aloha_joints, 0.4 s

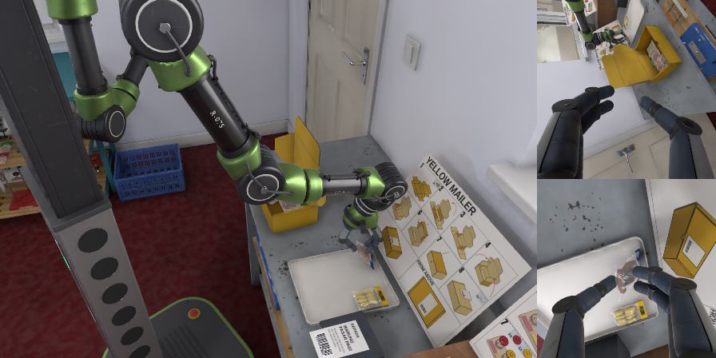R joints 21 16 62 9 -109 17, 483 -366 67, 11 -9 -99, 79 -60 14, 20, tips 0 -20 143, 12 16 144, -12 17 144. L joints 37 -13 126 28 -111 -98, 387 236 325, 36 -83 -42, -2 44 -90, 34, tips 0 26 145, 12 -25 147, -12 -25 147. Torso joints 796. Base. Camera -201 -859 977, 47 62 -63, 79 -62 -3
[0.643, -0.224, 2.195, 0.493, -1.933, -1.717, 0.27, 0.000, 0.026, 0.145, 0.012, -0.025, 0.147, -0.012, -0.025, 0.147, 0.372, 0.274, 1.087, 0.154, -1.896, 0.289, 0.16, 0.000, -0.020, 0.143, 0.012, 0.016, 0.144, -0.012, 0.017, 0.144, 0.796, 0.000, 0.000, 0.000]

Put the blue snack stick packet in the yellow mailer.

[0.643, -0.224, 2.195, 0.493, -1.932, -1.717, 0.27, 0.000, 0.026, 0.145, 0.012, -0.024, 0.147, -0.012, -0.025, 0.146, 0.380, 0.299, 1.095, 0.141, -1.900, 0.283, 0.00, 0.000, -0.015, 0.143, 0.012, 0.012, 0.144, -0.012, 0.012, 0.145, 0.796, 0.000, 0.000, 0.000]
